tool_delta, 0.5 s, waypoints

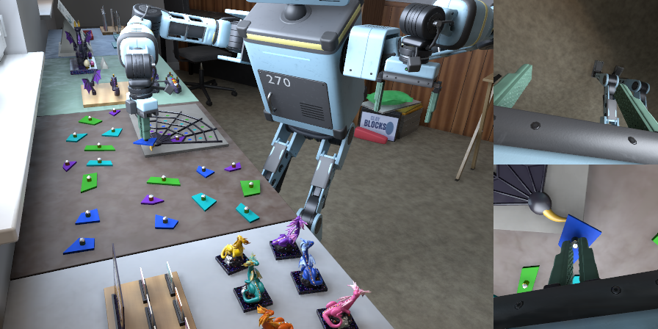R -294 512 1161, 0 100 0, 62 0 -78, 9. L 385 338 945, 0 100 0, -84 0 55, 110. Base. Camera 1388, 1 46 89, 100 -3 0

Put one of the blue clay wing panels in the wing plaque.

R553410500500501398491 L500500500 B500500500
